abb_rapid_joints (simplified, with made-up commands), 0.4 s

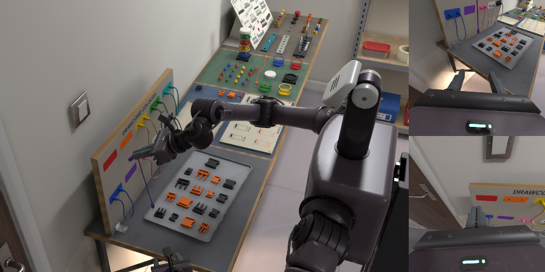R joints 69 21 -55 100 -64 -64 116, 639 12 354, 86 17 -47, 19 -98 0, 2. L joints 21 70 -54 111 -15 6 53, 492 154 100, 51 -71 -48, -81 -59 0, 56. Torso joints 767. Base. Camera 67 931 1276, 28 -73 -63, -93 -36 0
T_ROB_R: MoveAbsJ [68.9,21.0,-55.0,100.2,-64.2,-63.9,115.5], v10, fine, tool0;
T_ROB_R: g_MoveTo 1.9;
T_ROB_L: MoveAbsJ [21.2,70.1,-53.6,111.3,-14.6,6.1,52.5], v10, fine, tool0;
T_ROB_L: g_MoveTo 55.6;
Set_torso [767.0];
Set_base [0.0,0.0,0.0];

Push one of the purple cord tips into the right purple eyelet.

T_ROB_R: MoveAbsJ [69.2,18.7,-56.2,98.5,-62.8,-66.1,115.4], v40, fine, tool0;
T_ROB_R: g_MoveTo 0.0;
T_ROB_L: MoveAbsJ [21.2,70.0,-53.6,111.3,-14.6,6.0,52.5], v10, fine, tool0;
Set_base [0.1,0.1,0.0];
